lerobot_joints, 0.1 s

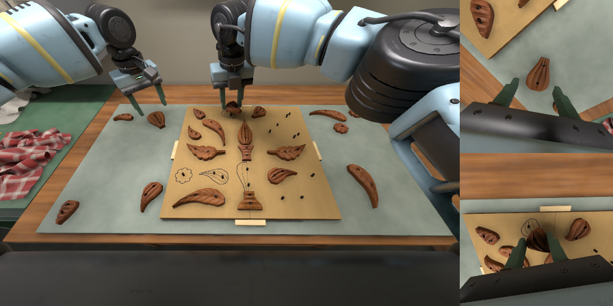R joints 135 -1 -104 49 -72 87 36, 635 -5 72, 0 0 -100, 20 -98 0, 42. L joints 129 35 -91 73 93 -93 -102, 630 254 66, 0 0 -100, -65 76 0, 69. Torso joints 299. Base. Head 0 55. Camera 219 0 388, 57 0 -82, 0 -100 0
{"right_j1.pos": 135.0, "right_j2.pos": -1.4, "right_j3.pos": -104.5, "right_j4.pos": 48.6, "right_j5.pos": -71.9, "right_j6.pos": 86.6, "right_j7.pos": 36.4, "right_grip.pos": 38, "left_j1.pos": 128.8, "left_j2.pos": 35.0, "left_j3.pos": -90.9, "left_j4.pos": 72.9, "left_j5.pos": 93.4, "left_j6.pos": -93.0, "left_j7.pos": -101.7, "left_grip.pos": 63, "t1.pos": 298.6, "forward.pos": 0.0, "left.pos": 0.0, "turn_left.pos": 0.0, "pan.pos": 0.0, "tilt.pos": 55.0}

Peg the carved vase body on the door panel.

{"right_j1.pos": 133.9, "right_j2.pos": -5.2, "right_j3.pos": -104.7, "right_j4.pos": 42.0, "right_j5.pos": -71.7, "right_j6.pos": 87.1, "right_j7.pos": 38.9, "right_grip.pos": 29, "left_j1.pos": 127.8, "left_j2.pos": 35.6, "left_j3.pos": -91.0, "left_j4.pos": 72.8, "left_j5.pos": 92.7, "left_j6.pos": -92.2, "left_j7.pos": -102.9, "left_grip.pos": 63, "t1.pos": 298.6, "forward.pos": 0.1, "left.pos": 0.0, "turn_left.pos": 0.0, "pan.pos": 0.0, "tilt.pos": 55.0}
